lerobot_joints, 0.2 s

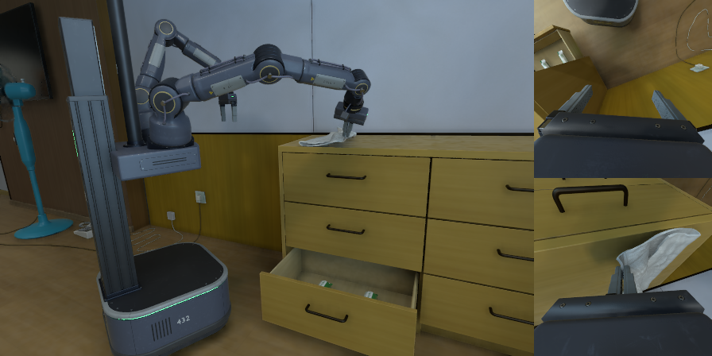R joints 37 63 27 34 -6 73 -59, 664 -413 791, 32 50 -80, -55 79 27, 3. L joints -16 28 -8 101 -19 56 21, 456 170 851, 0 0 -100, 0 100 0, 110. Torso joints 403. Camera -258 -1247 921, 53 81 -24, 83 -56 -5
{"right_j1.pos": 36.9, "right_j2.pos": 63.2, "right_j3.pos": 27.5, "right_j4.pos": 34.4, "right_j5.pos": -6.2, "right_j6.pos": 72.8, "right_j7.pos": -58.9, "right_grip.pos": 3, "left_j1.pos": -16.5, "left_j2.pos": 28.0, "left_j3.pos": -8.3, "left_j4.pos": 101.1, "left_j5.pos": -19.3, "left_j6.pos": 55.9, "left_j7.pos": 20.6, "left_grip.pos": 100, "t1.pos": 403.0}

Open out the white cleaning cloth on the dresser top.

{"right_j1.pos": 38.6, "right_j2.pos": 63.7, "right_j3.pos": 26.0, "right_j4.pos": 34.9, "right_j5.pos": -3.9, "right_j6.pos": 70.5, "right_j7.pos": -49.1, "right_grip.pos": 4, "left_j1.pos": -16.5, "left_j2.pos": 28.1, "left_j3.pos": -8.3, "left_j4.pos": 101.1, "left_j5.pos": -19.4, "left_j6.pos": 55.9, "left_j7.pos": 20.6, "left_grip.pos": 100, "t1.pos": 403.0}
